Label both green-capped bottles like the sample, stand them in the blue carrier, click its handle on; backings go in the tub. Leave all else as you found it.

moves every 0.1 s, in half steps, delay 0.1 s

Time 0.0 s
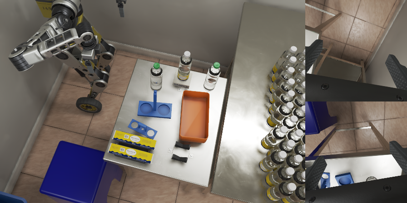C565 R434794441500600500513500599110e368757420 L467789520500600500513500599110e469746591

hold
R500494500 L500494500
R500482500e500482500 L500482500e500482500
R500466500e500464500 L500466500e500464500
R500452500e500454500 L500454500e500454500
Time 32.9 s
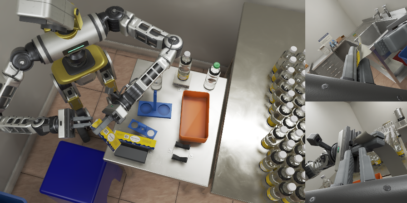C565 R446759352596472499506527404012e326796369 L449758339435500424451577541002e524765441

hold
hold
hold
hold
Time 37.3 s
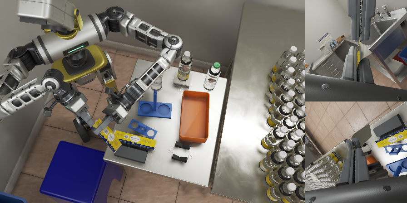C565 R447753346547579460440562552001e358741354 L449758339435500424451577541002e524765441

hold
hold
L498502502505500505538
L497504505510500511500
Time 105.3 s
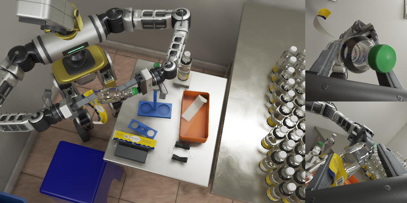C565 R448747375586495550532428438070e331769358 L471753377412503452497400500063e535759474

R504508489533500517500
R504510489535500519500
R504510489535500519500e498490500
R503508493533500519500e498488500
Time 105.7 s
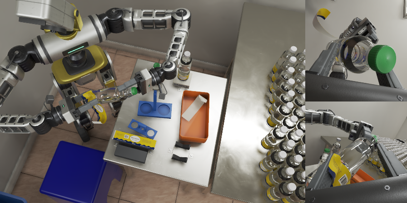C565 R449749373587494549541452423070e331767358 L470753378412502453498400500063e535759474

R501508496533498519500e496490501
R502512498533498519500
R502510498533498519500
R500512500533498519500
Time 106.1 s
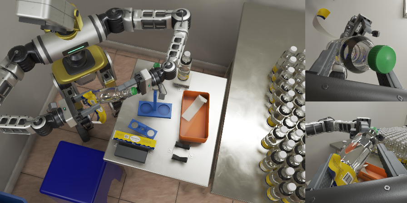C565 R449751372587494549547479414070e331766358 L470753378412502453498400500063e535759473

R500510500533498517500
R500510500533498517500
R500510500533498519500
R500508502527498516500
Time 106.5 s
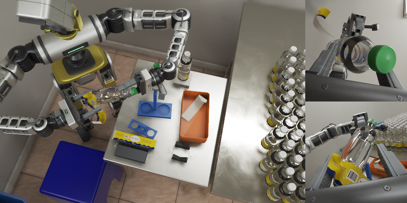C565 R449753372587494549549504413070e331766358 L470753378412502453498400500063e535760473

R500506502520498511500
R500504500
hold
R500500500500500500500
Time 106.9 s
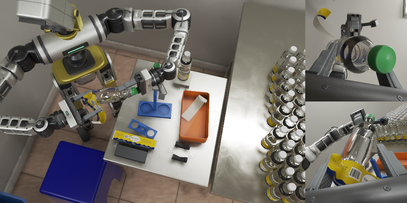C565 R449754372587494549550518415070e331765358 L470754378412502453498400500063e535760473

hold
hold
hold
hold
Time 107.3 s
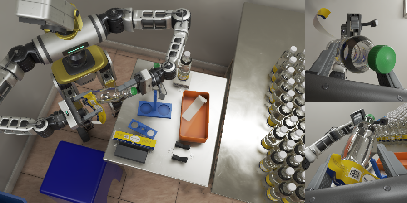C565 R449754372587494549550518415070e331765358 L470754378412502453498400500063e535760473

hold
R498496502502500502500
R498494502505500503500
R498492502507500503500
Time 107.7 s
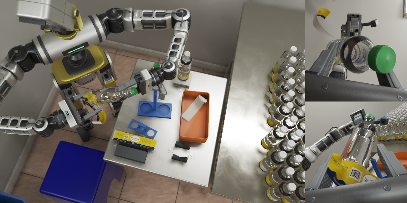C565 R449754372587494549549520415070e331764358 L470753378412501453499400500063e535760473

R498492502509500503500
R499490504509500505500
R499490504509500505500
R501490504509500505500
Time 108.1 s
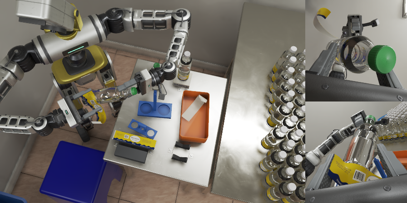C565 R449752372587494549549527417070e330763358 L470753378412501453499400500063e535760473

R500492502507498505500
R498492502505498503500
hold
R500498502502500500500
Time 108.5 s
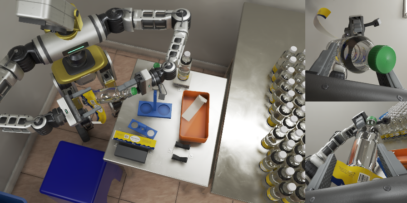C565 R449751373587494549548531418070e330762358 L470754378412501453499400500063e535760473

Re502494500
hold
hold
R498500500
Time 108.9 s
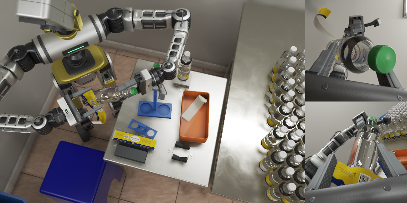C565 R449750373587494549549531418070e330761358 L470753378412501453499400500063e535759473

hold
hold
hold
R500496500
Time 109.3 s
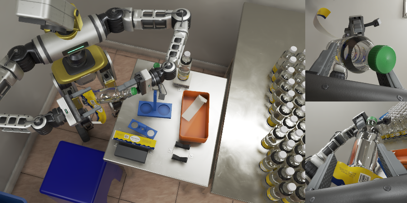C565 R449750373587494549549531418070e330762358 L470754378412501453499400500063e535759473

R500490500
R500486500
R498484500
R498486500
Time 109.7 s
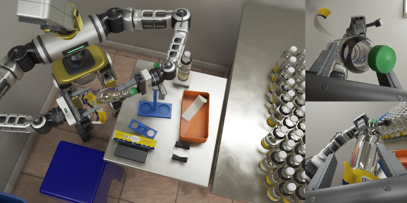C565 R449748373587494549549531418070e330760358 L470754378412502453498400500063e535759473

R500488500
hold
hold
hold
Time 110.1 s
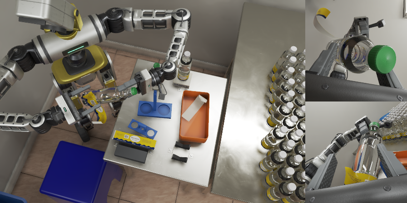C565 R449746373587494549549531418070e331760358 L470754378412502453498400500063e535759474

R499500504495504497522 L500498500499498504500
R497498509491510493500
R496498511486514488500 L500496500501496506500
R494496511481518485500 L500496500501492506500
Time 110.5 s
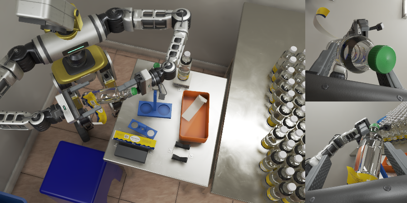C565 R448746374589492544545524414092e328761359 L470754377413501451500400500063e535760474

R494496511481518485500 L500496500499490506500
R494494511481514485500 L498496500499488506500
R493494509481512485500 L500496500499486508500
R491492507479512485500 L500498500500486510500
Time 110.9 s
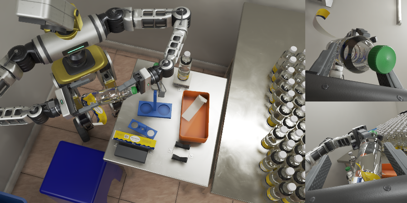C565 R447745376593487535536506407092e325765361 L470753377418498443503400500063e535761478

R491492505479512485500 L500496498497486509500
R492494503481510483500 L500496498497486509500
R497504496483510482500 L500496498499486508500
R504512487483508484500 L500496498499486508500
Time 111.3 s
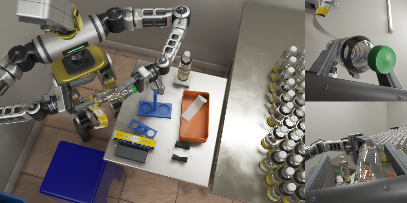C565 R446744376593480529528489405092e324771362 L470753377424494435507400501063e535762481

R509520482483508484500 L500494500497486509500
R513526480486506486500 L500496500497488509500
R513526482491502491500 L500496500497490507500
R512524486495498497500 L500496500497492507500
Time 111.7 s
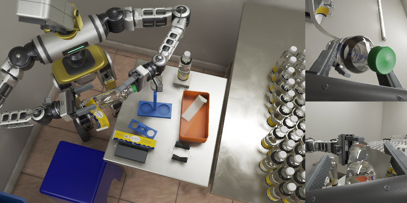C565 R448749372592474528522477405092e327781362 L470753376431490428511401503063e535764483

R511526490498496498500
R511528492498496500500 L500496500499498504500
R509526495e508506497 L500496500499498504500
R509526495 L498496500
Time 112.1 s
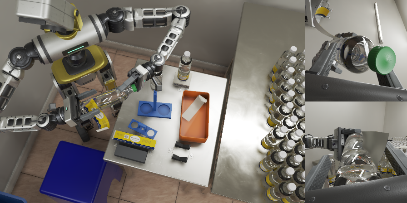C565 R450755371592474531525475406092e330784361 L470753376434489426513401504063e535766483

R508522497
R506516497
hold
R500502500
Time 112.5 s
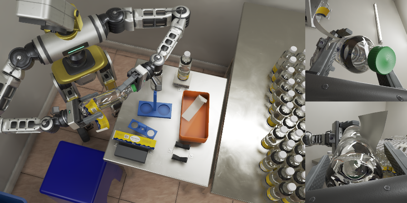C565 R452759370592474531524475406092e331786361 L470753376434488426513401504063e535766483

hold
hold
hold
hold
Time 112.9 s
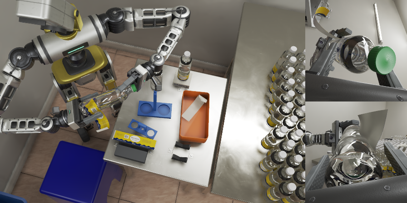C565 R452759370592475531524475406092e331786361 L470753376434488426513401504063e535766483

hold
hold
R500500500500500500472
hold
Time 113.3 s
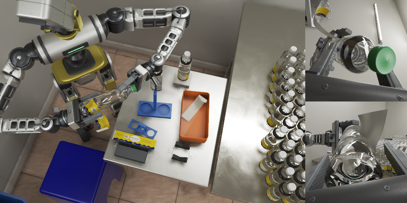C565 R452759370592475531524475406078e331786361 L470753376434488426513401504063e535766483

R498498502
hold
hold
hold
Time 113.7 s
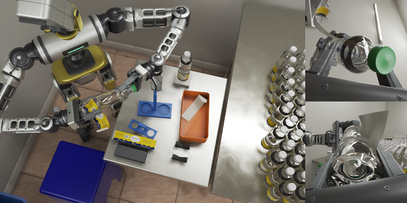C565 R452758370592475531525475406064e331786361 L470753376434488426513401504063e535766483

R500500500500500500460
R500500502500500500460
R500500500500500500460
R500498500502500500460
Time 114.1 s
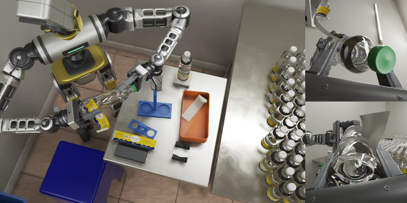C565 R452759370592475531525475406061e331786361 L470753376434489426513401504063e535766483

R500498500502502500460
L500496500496500503500
R500500500
hold
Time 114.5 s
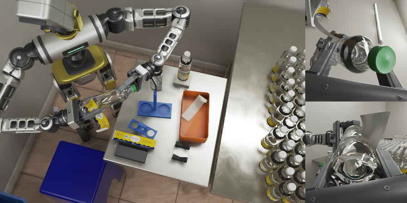C565 R451759370592475531525475406060e330786361 L470753376434488426513401504063e535766483

hold
hold
hold
hold
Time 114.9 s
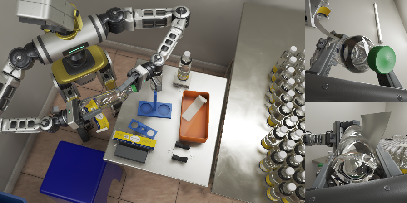C565 R451759370592475531524475406060e330786361 L470753376434488426513401504063e535766483

hold
hold
R500498500500500500500
hold
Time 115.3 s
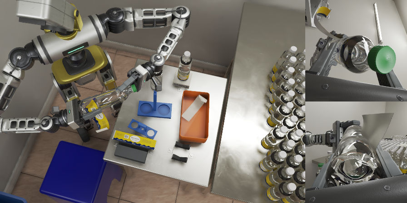C565 R451759370592475531525475406060e330786361 L470753376434488426513401504063e535766483

hold
hold
hold
hold
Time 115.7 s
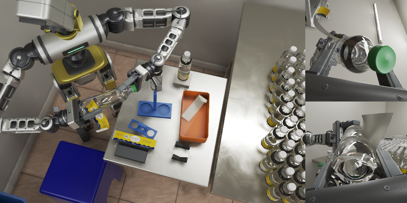C565 R452758370592475531525475406060e330786361 L470753376434488426513401504063e535766483

hold
hold
hold
hold
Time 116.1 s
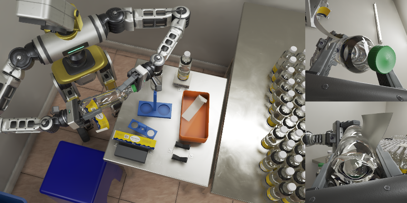C565 R451758370592475531525475406060e330786361 L470753376434488426513401504063e535766483

hold
hold
hold
hold
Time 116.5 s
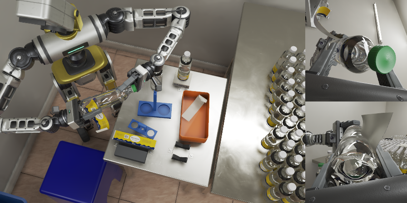C565 R451758370592475531525475406060e330786361 L470753376434488426513401504063e535766483

hold
hold
hold
hold
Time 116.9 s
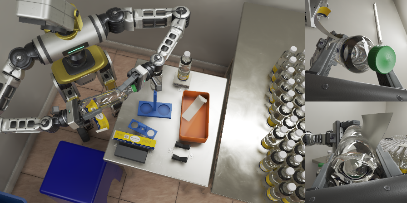C565 R451758370592475531525475406060e330786361 L470753376434488426513401504063e535766483

hold
hold
hold
hold
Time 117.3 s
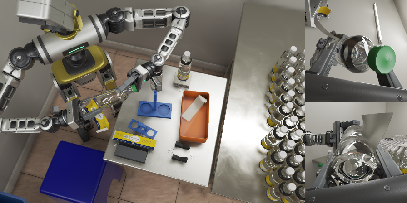C565 R451758370592475531525475406060e330786361 L470753376434488426513401504063e535766483

hold
hold
hold
hold
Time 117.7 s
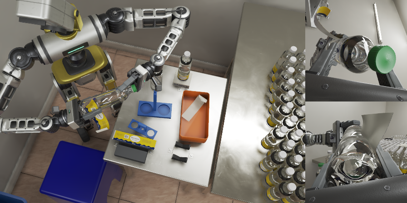C565 R451758370592475531525475406060e330786361 L470753376434488426513401504063e535766483

hold
hold
hold
hold
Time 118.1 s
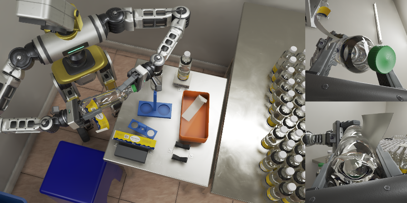C565 R451758370592475531525475406060e330786361 L470753376434488426513401504063e535766483

hold
hold
hold
hold
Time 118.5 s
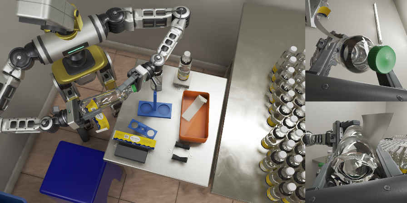C565 R451758370592475531525475406060e330786361 L470753376434488426513401504063e535766483

hold
hold
hold
hold
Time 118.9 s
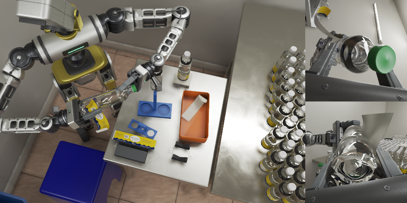C565 R451758370592475531525475406060e330785361 L470753376434488426513401504063e535766483

hold
hold
hold
hold
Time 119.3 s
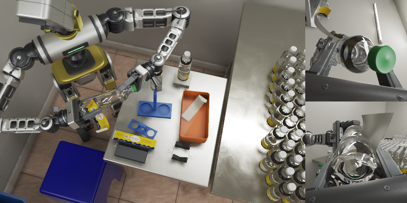C565 R451758370592475531525475406060e330785361 L470753376434488426513401504063e535766483

hold
hold
hold
hold
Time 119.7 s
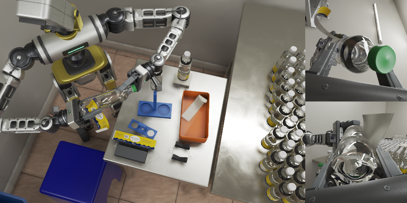C565 R451758370592475531525475406060e330785361 L470753376434488426513401504063e535766483

hold
hold
hold
hold
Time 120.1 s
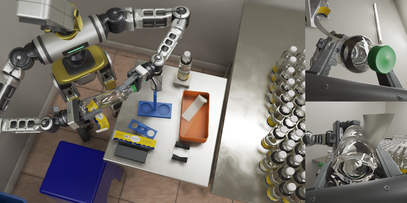C565 R451758370592475531525475406060e330786361 L470753376434488426513401504063e535766483

hold
hold
hold
hold
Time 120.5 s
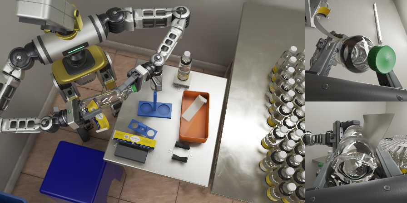C565 R451758370592475531525475406060e330786361 L470753376434488426513401504063e535766483

hold
hold
hold
hold
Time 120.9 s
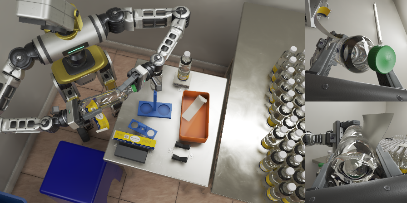C565 R451758370592475531525475406060e330786361 L470753376434488426513401504063e535766483

hold
hold
hold
hold
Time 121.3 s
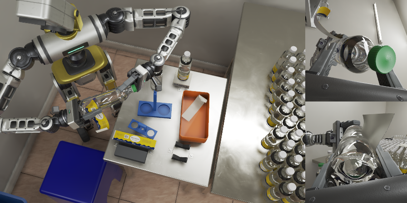C565 R451758370592475531525475406060e330786361 L470753376434488426513401504063e535766483

hold
hold
hold
hold
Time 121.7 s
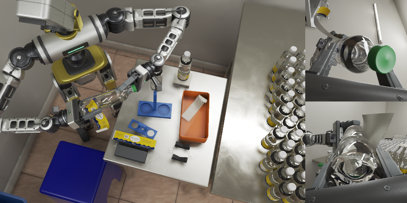C565 R451758370592475531525475406060e330786361 L470753376434488426513401504063e535766483

hold
hold
L500498502500500500532
hold
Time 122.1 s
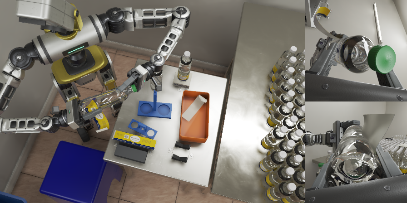C565 R451758370592475531525475406060e330786361 L470753376434488426513401504063e535766483

hold
hold
hold
hold
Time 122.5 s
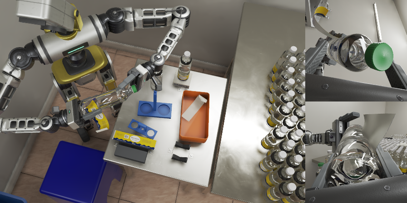C565 R452759370592475531525475406061e330785361 L470753376434488426513401504095e535766483

hold
L498500500500502500500
R502496500500498500500 L498500500500504498500
R502494500498496502500 L500500500499508496500
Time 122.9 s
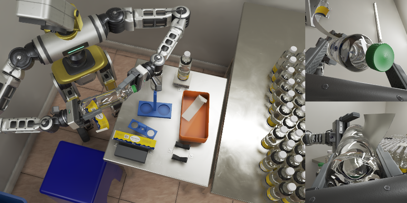C565 R452759370592476531525475406061e330785361 L470753376433488427513401504095e535766483

R504494499497494505500 L502500502501510496500
R504492499497494507500 L502500502501512496500
R506490499497494507500 L501500504501514494500
R506490499497492509500 L499502504501516494500
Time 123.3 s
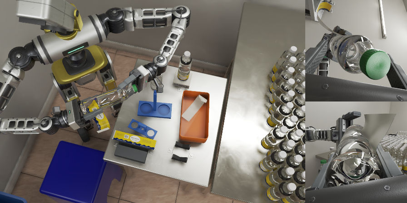C565 R453757370592482536531474408061e331779359 L470753377426491433509400502095e535764481

R506490501497492509500 L501500504501516494500
R508490499497492509500 L502502502501518494500
R508490499495492507500 L501500504501518492500
R506490497495492507500 L501500504501516494500
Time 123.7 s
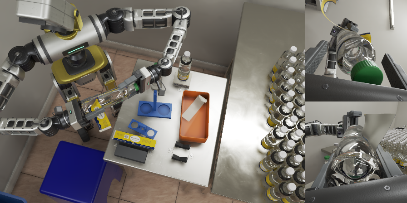C565 R454756370590490542539474412061e334773357 L471753377418496444504400501095e535762478

R506492499497494507500 L501500504501514494500
R506492501499494506500 L501500504501512494500
R504494501499494504500 L500500502499510496500
R502494500498496502500 L502502502500508498500
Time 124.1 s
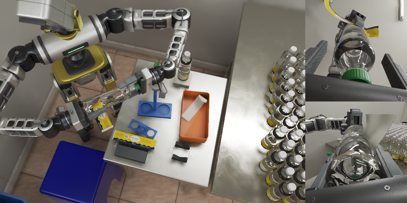C565 R455755370588496547545474414061e336769356 L471753378413499451501400500095e535761475

R502496500
hold
L498498500
hold
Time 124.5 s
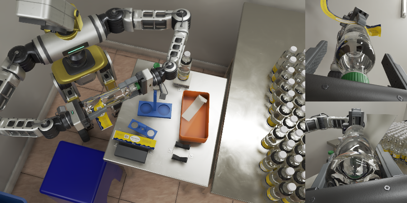C565 R456755369588497548545474415061e337768355 L471753378412500453500400500095e535761474

R500496500
hold
hold
hold
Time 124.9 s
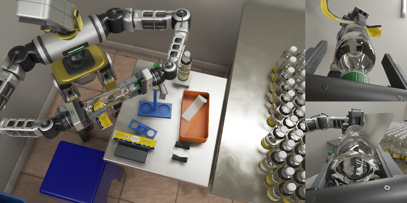C565 R456755369588497548545474415061e337768355 L471753378412500453500400500095e535761474

hold
L496500499500500500471
L493500497500500500460
L496500499500500500460
